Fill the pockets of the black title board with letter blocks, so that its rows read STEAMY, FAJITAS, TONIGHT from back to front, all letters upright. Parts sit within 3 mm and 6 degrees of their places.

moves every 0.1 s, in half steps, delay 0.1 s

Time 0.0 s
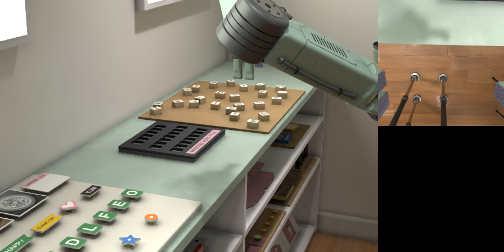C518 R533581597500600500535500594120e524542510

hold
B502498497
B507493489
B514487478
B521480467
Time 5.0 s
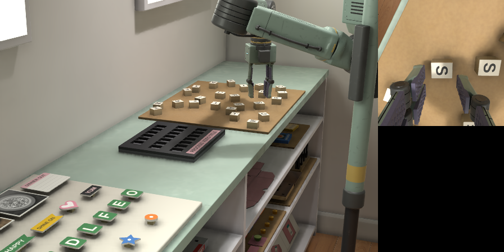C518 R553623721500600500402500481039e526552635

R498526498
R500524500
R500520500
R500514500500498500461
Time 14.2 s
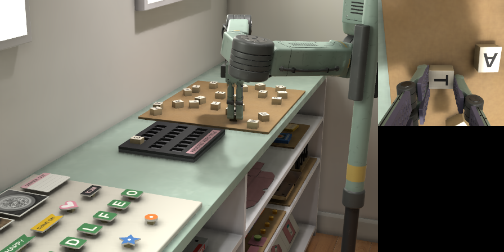C518 R533630689500600500532500595029e533573598

R494460496500496500500
R482458490500488500500
R463464473500476500500
R439474455500460500500
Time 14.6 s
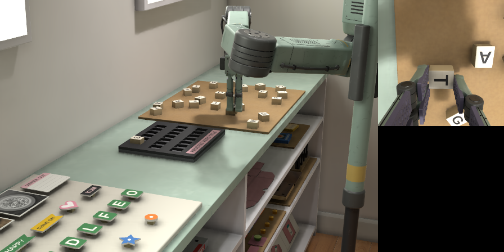C518 R532623688500600500529500596029e534569598

R417486440500446500500
R402494430500434500500
R390498422500428502500
R390500420498426502500
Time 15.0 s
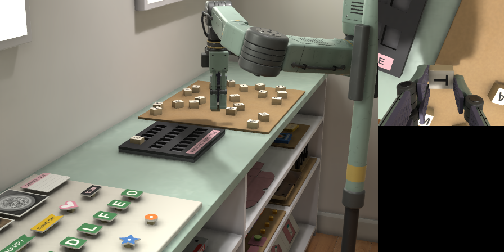C518 R516619676501600500492500600029e540567589

R388502419498426502500
R388504419498426502500
R390508420500428502500
R392512422500428502500
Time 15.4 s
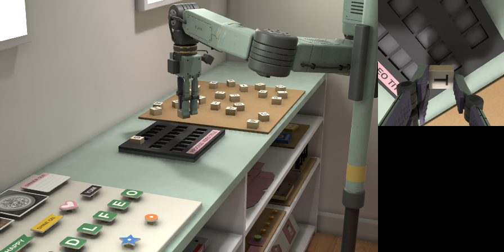C518 R493619660501600500443500582029e543567585

R404516430498436502500
R419516444498446502500
R443514461498462502500
R461510473500474502500
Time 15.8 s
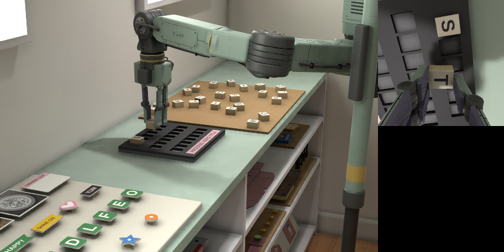C518 R474622645501600500413501549029e542568587

R478506488500486502500
hold
R500502500
hold
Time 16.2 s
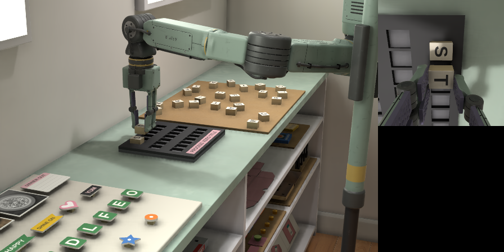C518 R468623641500600500407500537029e541568588

R500500500
R500506502
R500520502
R502528502
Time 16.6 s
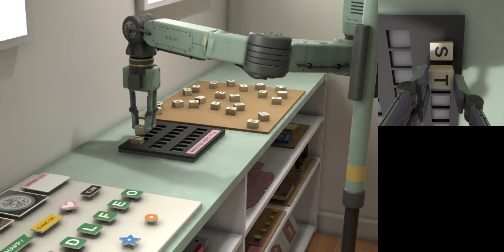C518 R468624641500600500407500537029e541568588

R500522500
R500514500
R500512500
R502510500
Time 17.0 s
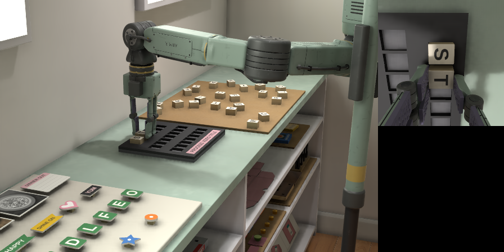C518 R468628641500600500407500537029e541571587

hold
hold
R500502500500500500510
hold
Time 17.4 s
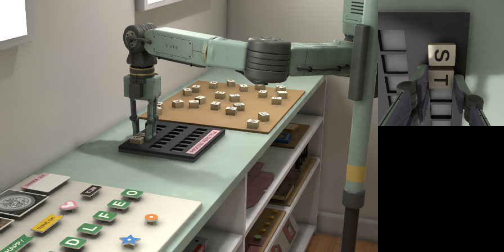C518 R468629641500600500407500537029e541571587

hold
hold
hold
hold
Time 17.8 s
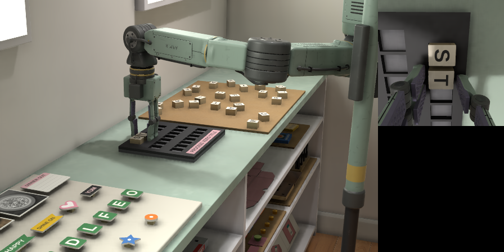C518 R468630641500600500407500537039e541571587

R500492500
R500478500
R504468506500502500500
R512464516500506500500
R527470535500514500500
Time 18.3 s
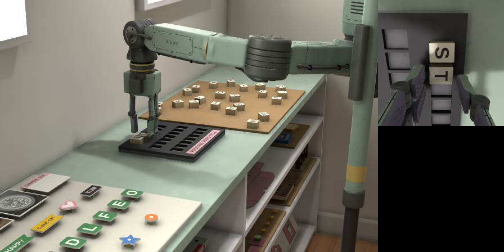C518 R469626641500600500407500538039e541569587

R547476555500522500500
R564486575500530500500
R576494590500536500500
R580498598500540498500
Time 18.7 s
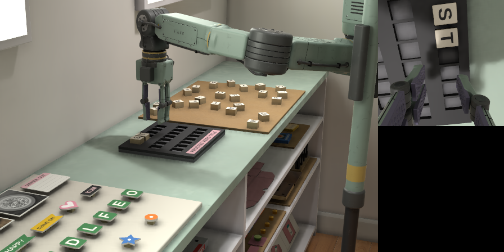C518 R477621652499600500414499551039e541566588

R586500604500542498500
R584500600500540498500
R584500600500540498500
R584500602500542500500
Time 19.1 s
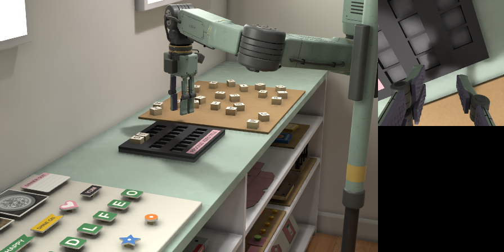C518 R494621673500600500432500573039e537565593

R582500600502540500500e467506559
R584500602502540498500
R584502602500540498500
R584500600500540500500
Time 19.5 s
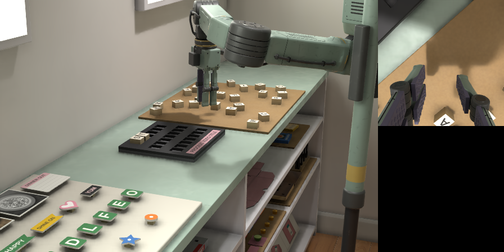C518 R512621694500600500457500590039e530565606

R586500602502540500500
R584500602502540498500
R584500602500542498500
R584502600500542500500
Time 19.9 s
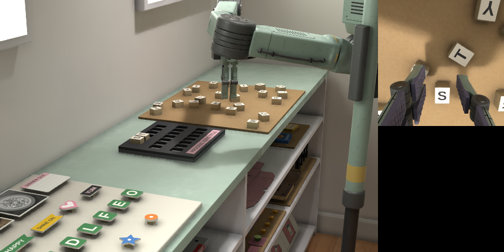C518 R529621715500600500484500599039e524565625

R586502600502540500500
R582506598502538498500
R582510598502540498500
R572514588502536500500
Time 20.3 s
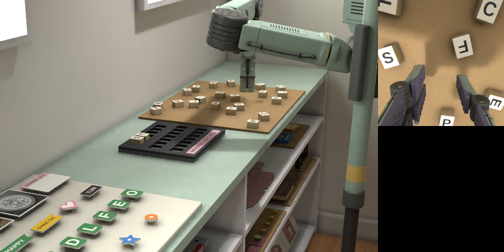C518 R547621736500600500513500599039e522564650

R562514573502530500500
R543512551500520500500
R527508535500514500500
R514504518
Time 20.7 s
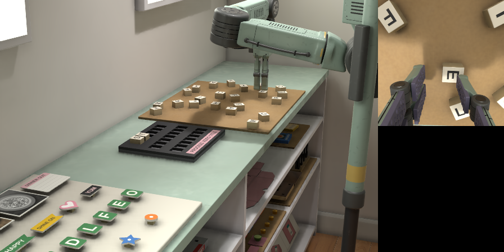C518 R560624752500600499535501594039e525566669

R506502506502502500500
hold
hold
hold
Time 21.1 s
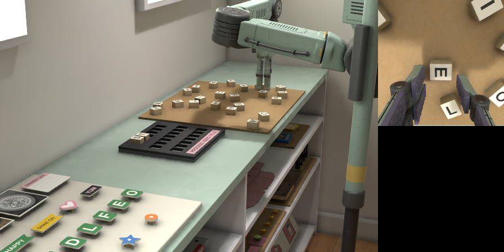C518 R561625754500600500538500593039e526566671

hold
R500514500
R500528500
R500528500
R500518500500502500461
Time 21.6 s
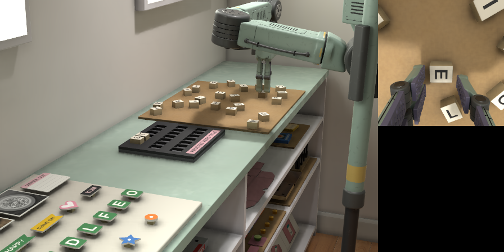C518 R561627754500600500538500593039e526568671

hold
R500502500500500500500
hold
hold
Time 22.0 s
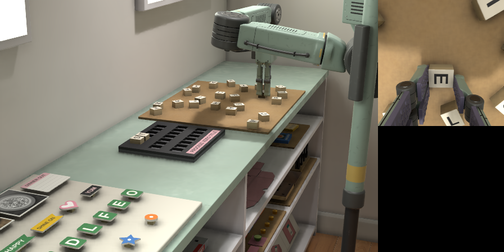C518 R561630754500600500538500592030e526569671

hold
R500498500
R500482500
R498464498
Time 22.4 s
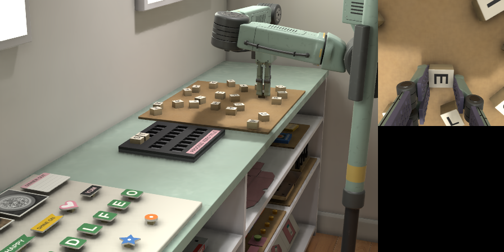C518 R561630754500600500538500593029e526569671

R490456490500496500500
R478460478500490500500
R461470453500480500500
R442480431500470500500
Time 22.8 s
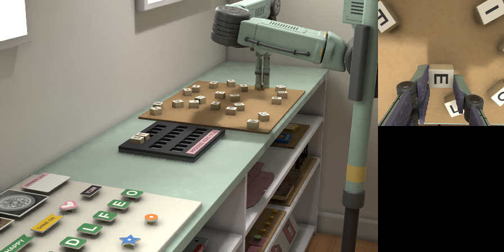C518 R559622752500600500535500594029e525565668

R424490412500462500500
R412496400498458498500
R410500396498456498500
R410500396498454500500
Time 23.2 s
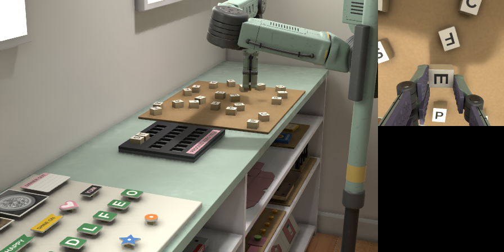C518 R545619735500600501510499599029e522563647

R410500396498454502500
R410500396498456500500
R410500398500456500500
R410500398500456500500
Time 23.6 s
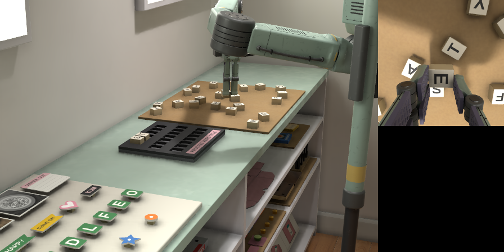C518 R526619713500600500478500597029e525563622

R408500394498454502500
R410500394498456500500
R408500394498456500500
R408500394500456500500e529510443
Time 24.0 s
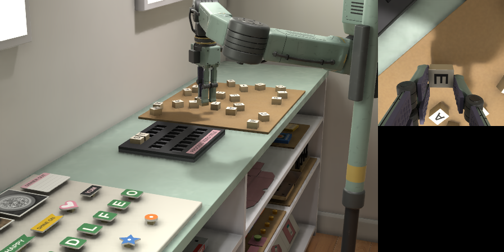C518 R508619691500600500448500585029e531564604

R410502398500456502500
R410506396498454502500
R412512398498456502500
R416514402498458502500
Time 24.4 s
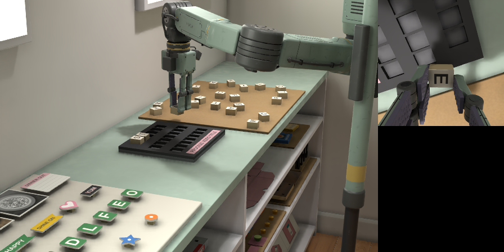C518 R489619669501600501424500564029e537566593

R430516418500466502500
R441516433500472500500
R463512459500482502500
R477508475498488502500
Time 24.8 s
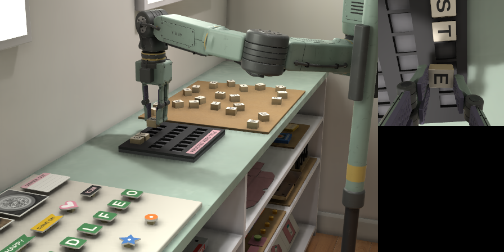C518 R474623651501600501410500543029e540568589

R490504488
hold
R500500500500500500500
hold
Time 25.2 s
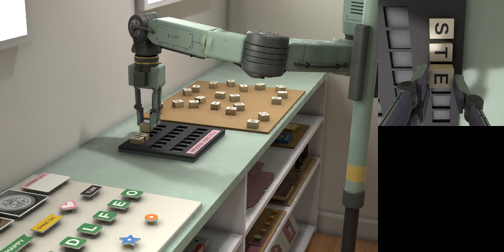C518 R471624648500600500407500538029e540568589

R500502502
R500512504500498500500
R502522504
R502524502
R500518500
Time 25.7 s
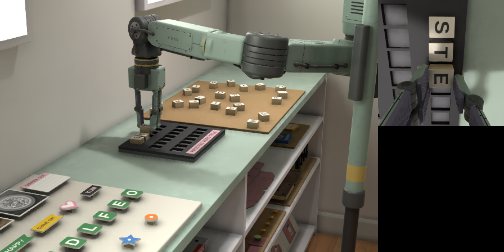C518 R471626648500600500407500537029e539569589

R500512500
R500512500
hold
hold
